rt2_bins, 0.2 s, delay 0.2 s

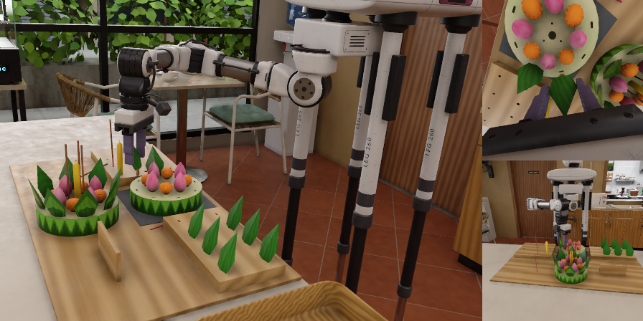R 738 -25 116, 1 -1 -100, 73 69 0, 48. Base. Camera 1108 1036 517, -50 -79 -34, -85 52 6

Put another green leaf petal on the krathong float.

0 128 129 126 127 129 129 167 128 128 128
